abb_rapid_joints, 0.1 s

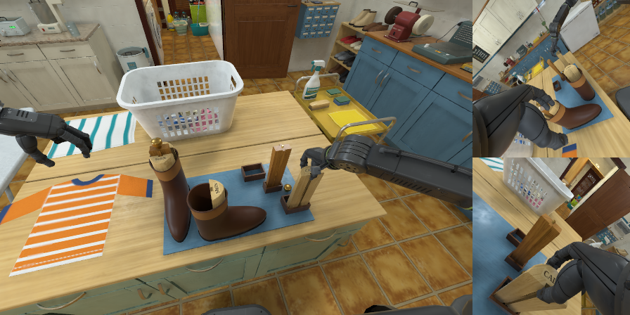R joints 59 72 -74 120 47 -56 51, 489 -276 228, 0 0 -100, 99 13 0, 32, tips 12 13 105, 20 55 106, 6 59 105, -8 34 55, -18 33 50. L joints 114 82 -100 107 122 -75 -43, 434 318 419, -1 0 -100, -37 93 1, 52, tips 13 -7 105, 20 -72 105, 6 -72 105, -8 -34 55, -18 -33 50. Torso joints 898. Base. Head -6 48. Camera 132 -7 716, 66 -7 -74, -10 -100 0
T_ROB_R: MoveAbsJ [58.5,72.1,-74.1,120.0,46.7,-56.1,50.5], vmax, fine, tool0;
T_ROB_R: g_MoveTo 31.7;
T_ROB_R: Set_thumb [12.0,12.6,104.7];
T_ROB_R: Set_index [20.3,54.7,106.2];
T_ROB_R: Set_middle [5.6,59.1,105.4];
T_ROB_R: Set_ring [-8.1,33.7,55.3];
T_ROB_R: Set_little [-17.6,33.1,49.7];
T_ROB_L: MoveAbsJ [113.8,81.6,-99.9,106.9,122.1,-74.7,-42.9], vmax, fine, tool0;
T_ROB_L: g_MoveTo 52.0;
T_ROB_L: Set_thumb [12.7,-7.1,104.6];
T_ROB_L: Set_index [19.7,-71.9,105.4];
T_ROB_L: Set_middle [5.6,-71.5,105.2];
T_ROB_L: Set_ring [-8.1,-33.7,55.5];
T_ROB_L: Set_little [-18.3,-32.7,49.9];
Set_torso [897.7];
Set_base [0.0,0.0,0.0];
Set_head [-5.7,48.0];

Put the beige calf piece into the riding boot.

T_ROB_R: g_MoveTo 12.4;
T_ROB_R: Set_thumb [14.0,35.6,99.7];
T_ROB_R: Set_index [18.3,45.7,102.2];
T_ROB_R: Set_middle [4.6,48.1,101.4];
T_ROB_R: Set_ring [-8.2,33.6,53.3];
T_ROB_R: Set_little [-17.6,33.1,47.7];
T_ROB_L: g_MoveTo 52.4;
T_ROB_L: Set_thumb [12.8,-7.1,104.6];
T_ROB_L: Set_index [19.6,-72.0,105.4];
T_ROB_L: Set_middle [5.5,-72.0,105.1];
T_ROB_L: Set_ring [-8.1,-33.8,55.0];
T_ROB_L: Set_little [-18.2,-32.6,49.9];
Set_base [0.0,0.1,0.0];
Set_head [-5.6,47.9];
